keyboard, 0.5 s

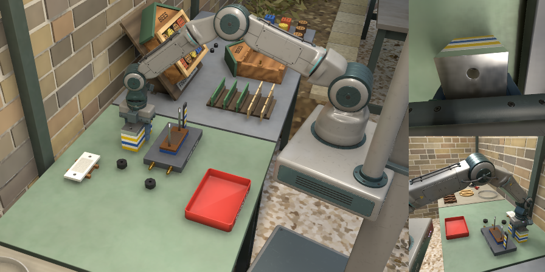R -184 922 1236, 0 100 0, 95 0 -31, 56. Base. Camera 944, 3 60 80, 100 -5 0

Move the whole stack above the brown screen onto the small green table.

> f8 z19
